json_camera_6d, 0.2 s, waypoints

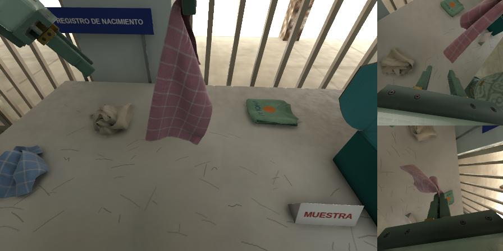R 1 -189 271, 7 32 95, 5 -95 32, 2. L -198 -117 339, 49 53 69, 47 51 -72, 40. Base. Head 3 42. Camera 425, 0 -74 -67
{"right": {"position": [0.001, -0.189, 0.271], "rotation": [-0.997, -0.024, 0.080, 0.049, -0.947, 0.317], "gripper": 0.002}, "left": {"position": [-0.198, -0.117, 0.339], "rotation": [0.733, -0.680, 0.002, 0.473, 0.507, -0.721], "gripper": 0.040}, "base": [0.000, 0.000, 0.000], "head": [0.052, 0.734]}

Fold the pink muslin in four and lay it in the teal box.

{"right": {"position": [-0.002, -0.195, 0.265], "rotation": [-0.993, -0.009, 0.119, 0.045, -0.953, 0.300], "gripper": 0.000}, "left": {"position": [-0.229, -0.073, 0.368], "rotation": [0.778, -0.594, -0.205, 0.271, 0.611, -0.744], "gripper": 0.040}, "base": [0.000, 0.000, 0.000], "head": [0.052, 0.733]}
